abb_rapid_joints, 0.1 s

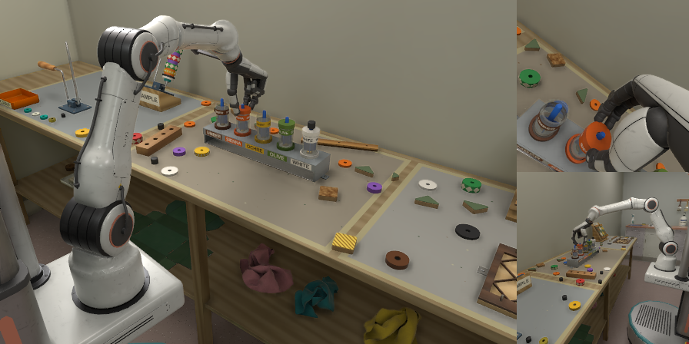R joints -21 23 80 -24 47 6, 734 251 961, 1 0 -100, 99 16 1, 45, tips 21 32 176, 34 99 178, 9 98 177, -14 61 80, -31 59 72. Torso joints 376. Base. Camera -250 -747 1518, 63 59 -50, 69 -73 1
MoveAbsJ [-21.0,22.9,80.1,-23.6,47.5,5.7], vmax, fine, tool0;
g_MoveTo 44.9;
Set_thumb [21.2,32.4,176.4];
Set_index [34.1,98.9,177.8];
Set_middle [9.2,98.3,177.5];
Set_ring [-14.1,60.7,80.2];
Set_little [-30.9,59.2,72.4];
Set_torso [375.5];
Set_base [0.0,0.0,0.0];

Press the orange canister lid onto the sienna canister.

MoveAbsJ [-21.0,23.0,81.4,-23.6,46.1,6.5], vmax, fine, tool0;
g_MoveTo 30.0;
Set_thumb [24.3,68.3,165.4];
Set_index [31.4,80.6,173.1];
Set_middle [8.0,81.4,171.5];
Set_ring [-14.2,61.7,79.6];
Set_little [-30.0,58.9,73.1];
Set_base [0.0,0.1,0.0];
